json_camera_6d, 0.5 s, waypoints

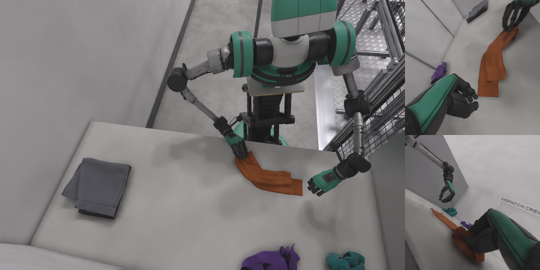R 219 102 1156, 45 89 11, 20 2 -98, 1, tips 16 36 124, 21 53 126, 1 51 127, -12 47 122, -27 49 110. L 500 222 1017, 8 48 87, 93 -35 11, 3, tips 15 -38 124, 21 -56 125, 4 -56 125, -13 -57 122, -28 -59 109. Base. Camera 1950, -8 -49 -87
{"right": {"position": [0.219, 0.102, 1.156], "rotation": [0.871, -0.460, 0.173, 0.204, 0.019, -0.979], "gripper": 0.001, "thumb": [0.016, 0.036, 0.124], "index": [0.021, 0.053, 0.126], "middle": [0.001, 0.051, 0.127], "ring": [-0.012, 0.047, 0.122], "little": [-0.027, 0.049, 0.110]}, "left": {"position": [0.500, 0.222, 1.017], "rotation": [-0.360, -0.803, 0.475, 0.929, -0.354, 0.107], "gripper": 0.003, "thumb": [0.015, -0.038, 0.124], "index": [0.021, -0.056, 0.125], "middle": [0.004, -0.056, 0.125], "ring": [-0.013, -0.057, 0.122], "little": [-0.028, -0.059, 0.109]}, "base": [0.000, 0.000, 0.000]}

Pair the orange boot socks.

{"right": {"position": [0.210, 0.096, 1.169], "rotation": [0.841, -0.502, 0.201, 0.282, 0.089, -0.955], "gripper": 0.000, "thumb": [0.021, 0.075, 0.104], "index": [0.018, 0.026, 0.113], "middle": [0.005, 0.038, 0.119], "ring": [-0.012, 0.048, 0.122], "little": [-0.027, 0.049, 0.110]}, "left": {"position": [0.500, 0.222, 1.017], "rotation": [-0.360, -0.803, 0.475, 0.929, -0.354, 0.107], "gripper": 0.003, "thumb": [0.015, -0.038, 0.124], "index": [0.021, -0.055, 0.125], "middle": [0.004, -0.057, 0.125], "ring": [-0.013, -0.057, 0.122], "little": [-0.028, -0.058, 0.109]}, "base": [0.000, 0.000, 0.000]}
